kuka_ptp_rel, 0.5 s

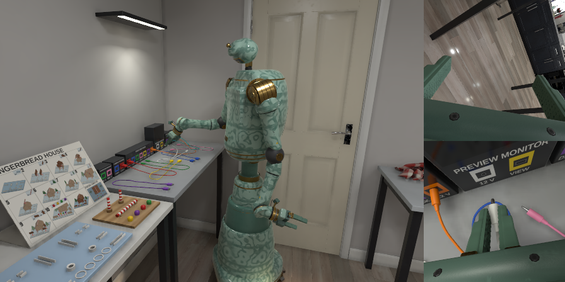R joints 3 33 -4 100 28 -80 -112, 468 -449 927, 54 -34 -77, -54 -84 0, 12. L joints -17 -2 9 39 8 -106 73, -166 320 691, -90 31 -32, -2 69 72, 110. Torso joints 461. Base. Camera 486 1391 1437, -18 -95 -26, -98 18 1

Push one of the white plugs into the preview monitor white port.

R: PTP_REL {A1 4.97, A2 2.27, A3 -3.72, A4 -9.47, A5 1.08, A6 9.56, A7 -7.07}
R: GRIP(0.4)
